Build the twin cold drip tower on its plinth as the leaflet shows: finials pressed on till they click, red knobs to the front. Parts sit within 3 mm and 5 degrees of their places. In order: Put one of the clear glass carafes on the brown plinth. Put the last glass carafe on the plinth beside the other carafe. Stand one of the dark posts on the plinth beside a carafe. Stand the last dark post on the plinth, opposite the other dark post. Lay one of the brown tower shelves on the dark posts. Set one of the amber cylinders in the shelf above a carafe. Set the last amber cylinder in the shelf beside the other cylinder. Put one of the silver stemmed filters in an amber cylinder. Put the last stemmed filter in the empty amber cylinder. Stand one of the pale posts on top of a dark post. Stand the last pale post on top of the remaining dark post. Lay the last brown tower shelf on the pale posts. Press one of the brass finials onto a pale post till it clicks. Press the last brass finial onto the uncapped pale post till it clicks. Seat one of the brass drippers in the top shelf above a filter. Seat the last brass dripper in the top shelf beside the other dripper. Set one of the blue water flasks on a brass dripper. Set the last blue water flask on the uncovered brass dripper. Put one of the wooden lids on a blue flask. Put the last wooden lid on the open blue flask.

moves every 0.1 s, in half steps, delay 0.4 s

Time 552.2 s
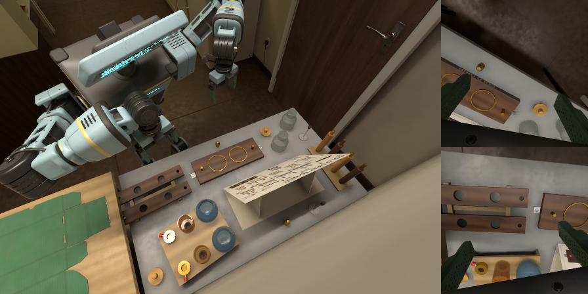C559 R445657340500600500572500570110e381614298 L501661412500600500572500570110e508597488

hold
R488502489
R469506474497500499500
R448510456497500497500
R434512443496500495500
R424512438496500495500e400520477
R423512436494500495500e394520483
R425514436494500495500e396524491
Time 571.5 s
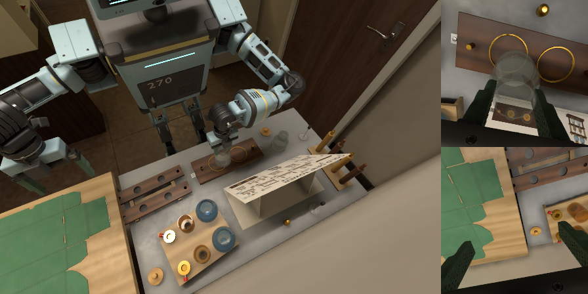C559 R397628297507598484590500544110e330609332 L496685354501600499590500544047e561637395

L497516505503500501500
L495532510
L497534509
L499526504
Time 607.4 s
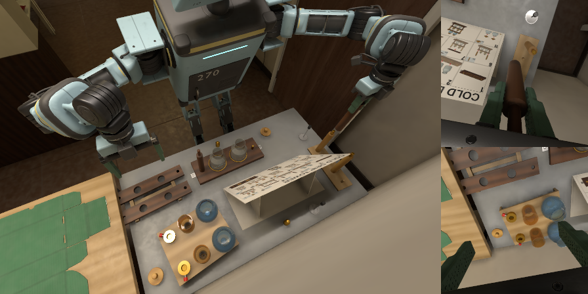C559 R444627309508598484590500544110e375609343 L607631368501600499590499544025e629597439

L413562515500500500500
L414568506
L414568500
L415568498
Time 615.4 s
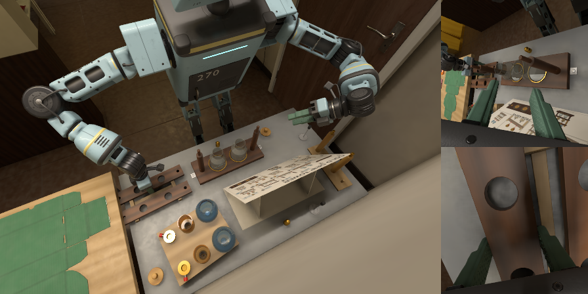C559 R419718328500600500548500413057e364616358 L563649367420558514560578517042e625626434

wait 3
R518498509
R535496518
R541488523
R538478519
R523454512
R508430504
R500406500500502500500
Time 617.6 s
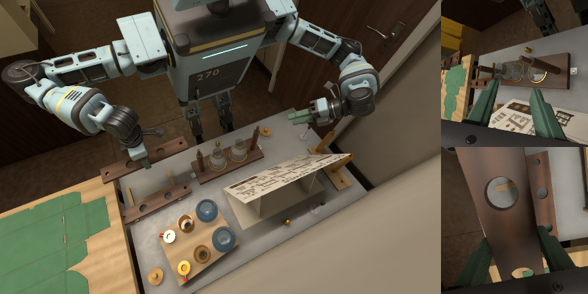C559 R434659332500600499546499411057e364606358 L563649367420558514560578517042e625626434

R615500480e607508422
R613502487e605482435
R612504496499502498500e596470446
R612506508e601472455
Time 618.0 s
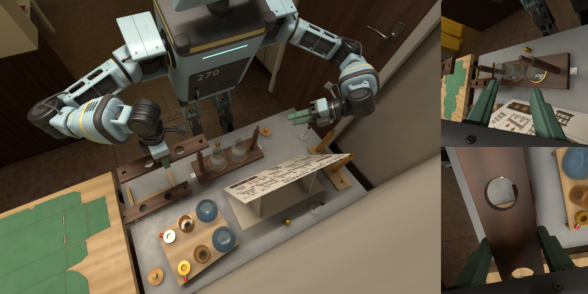C559 R456653328499600500546500411057e386620336 L563649367420558514560578517042e625626434

R607512520e607492466
R604514536e603494475
R601518548e603488482
R596520558500502500500e601496489
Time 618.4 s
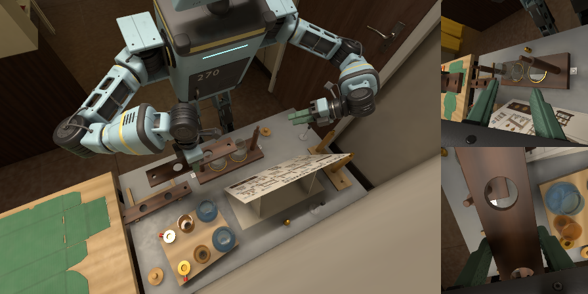C559 R481654326499600499545500411057e408615323 L563649367420558514560578517042e625626434

R590522564e602508497
R587522569
R587522569
R586522567
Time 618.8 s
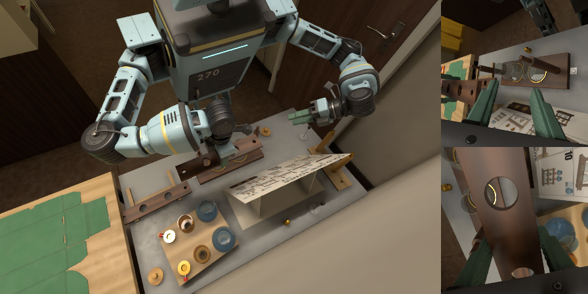C559 R503658335498600499545500411057e431614319 L563649367420558514560578517042e625626434

R584520566499502498500
R573518557
R553514542
R528506523
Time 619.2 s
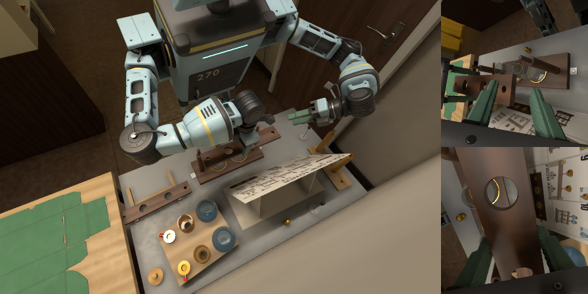C559 R521662349498600499544500410057e453617322 L563649367420558514560578517042e625626434

R509500508
R500500500
hold
R496500499
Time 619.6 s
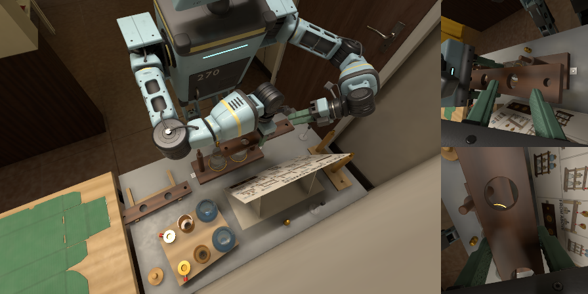C559 R535666360498600499543499410057e467619327 L563649367420558514560578517042e625626434

R473500500
R448500502
R427500502501498502500
R417500503
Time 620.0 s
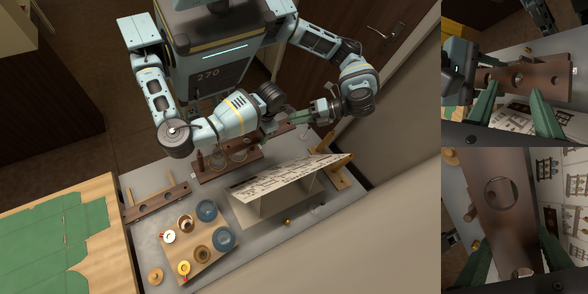C559 R536666360499600499543499410057e467619326 L563649367420558514560578517042e625626434

R415502504
R419502503
R434506502
R454510502501498502500
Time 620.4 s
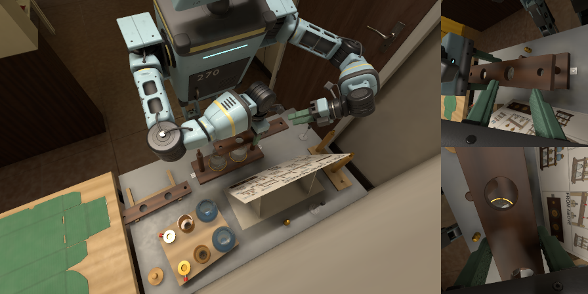C559 R524666361498600499544500410057e455620323 L563649367420558514560578517042e625626434

R477508501
hold
hold
hold
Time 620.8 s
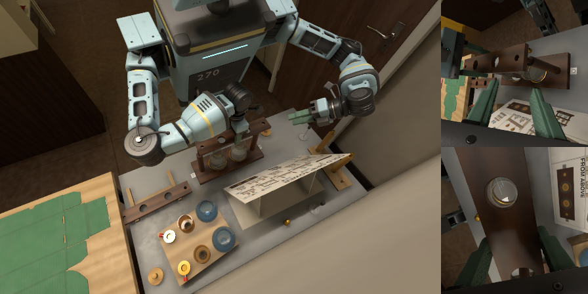C559 R508667361498600499544500410057e443621321 L563649367420558514560578517042e625626434

L499488509498494507500
L498476520496486514500
L498470526495482516500
L498468526495484518500
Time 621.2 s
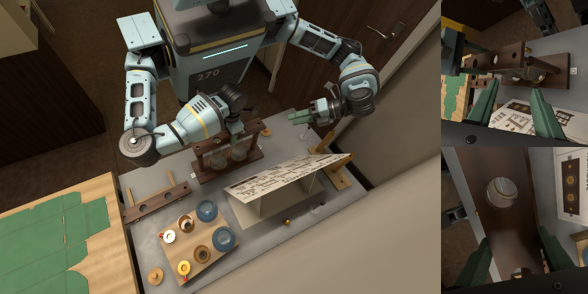C559 R506668361498600499545500411057e442621321 L563649367420558514560578517042e625626434

L497470524497484518500
L498476520496486514500
L500486513497492509500
hold
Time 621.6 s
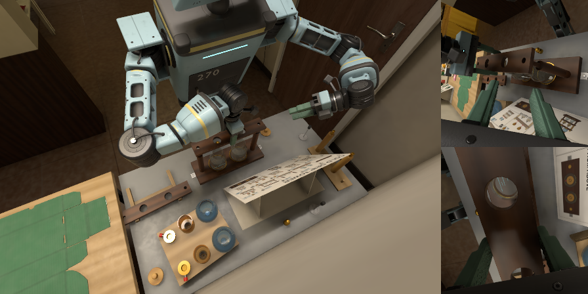C559 R506668361498600499545500411057e442621321 L562643372413549503549585521042e628625445

L500498500
hold
hold
R501504502
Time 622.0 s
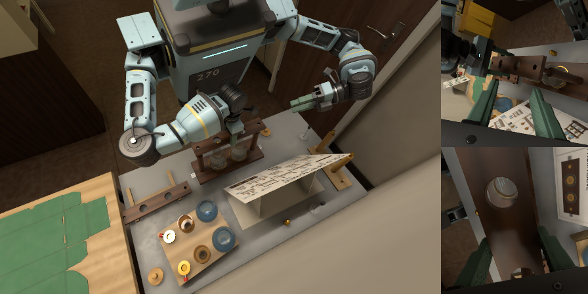C559 R506668361498600499545500411057e442621321 L562640375410543496541589522042e629625452

R501508502501500497500
R500512500
R500512500
R500512500
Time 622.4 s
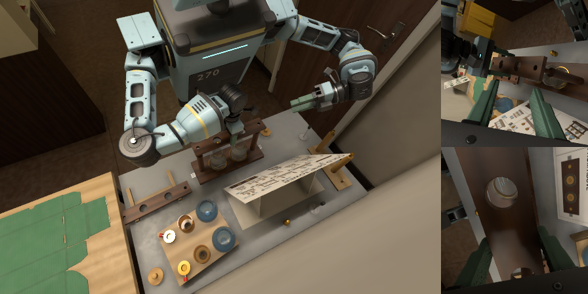C559 R506668361498600499545500411057e442621321 L562640375410543496541589522042e629625451

R500510500
R500506500
hold
hold
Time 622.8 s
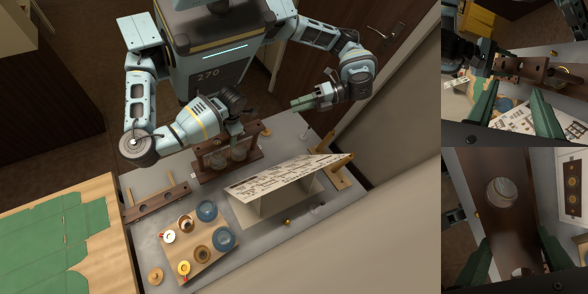C559 R506671361499600500545500411057e441623321 L562640375410543497541589522042e629625451

R500520500
R500540500
R500540500
R500528500
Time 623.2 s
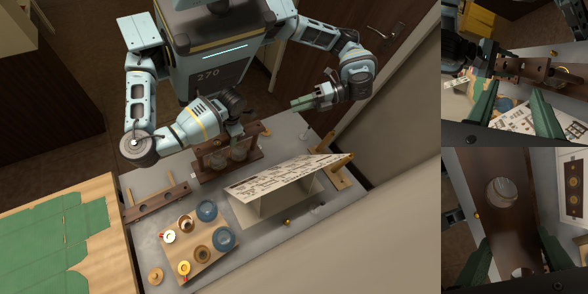C559 R506672361499600500545500411057e441624321 L562640375410543497541589522042e629625451

R500512500
R500504500
hold
hold
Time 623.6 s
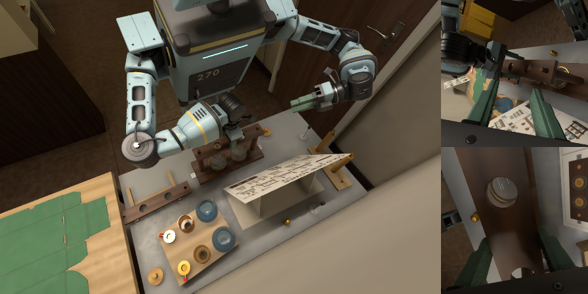C559 R507679361499600500545500411057e440628322 L562640375410543497541589522042e629625451

R500502500500500500511
hold
R500500500
hold
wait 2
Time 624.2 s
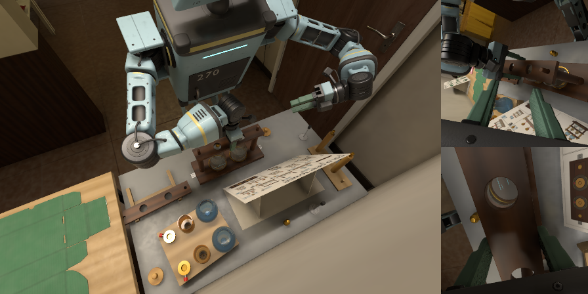C559 R507680361499600500545500411068e440628322 L562640375410543497541589522042e629625451

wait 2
R497474497 L521498506501496485500
R495448491 L542494514502492472500
R485434473500494500500e477452488 L552490519500492466500e510456530
R475436453500486500510 L554492518501492464500
